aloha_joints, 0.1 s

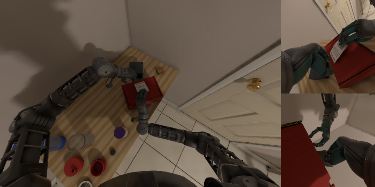R joints 15 24 -74 105 87 80 -104, 456 -36 957, 93 -30 -21, 30 28 91, 0, tips 15 42 124, 20 53 125, 4 51 125, -12 46 121. L joints 58 37 -64 102 74 -63 -23, 530 47 979, 11 2 -99, -24 97 -1, 30, tips 15 -24 124, 21 -69 125, 4 -69 125, -13 -70 121. Torso joints 462. Base. Camera 217 -4 1521, 38 -3 -93, -7 -100 0
[1.021, 0.650, -1.111, 1.774, 1.297, -1.099, -0.401, 0.31, 0.015, -0.024, 0.124, 0.021, -0.069, 0.125, 0.004, -0.069, 0.125, -0.013, -0.070, 0.121, 0.264, 0.410, -1.294, 1.829, 1.527, 1.399, -1.815, 0.00, 0.015, 0.042, 0.124, 0.020, 0.053, 0.125, 0.004, 0.051, 0.125, -0.012, 0.046, 0.121, 0.462, 0.000, 0.000, 0.000]

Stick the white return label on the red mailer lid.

[1.022, 0.582, -1.134, 1.726, 1.255, -1.087, -0.382, 0.32, 0.015, -0.024, 0.124, 0.021, -0.069, 0.125, 0.004, -0.070, 0.125, -0.013, -0.070, 0.121, 0.249, 0.415, -1.302, 1.822, 1.510, 1.409, -1.799, 0.00, 0.015, 0.042, 0.123, 0.020, 0.054, 0.125, 0.004, 0.051, 0.125, -0.012, 0.046, 0.121, 0.462, 0.000, 0.000, 0.000]
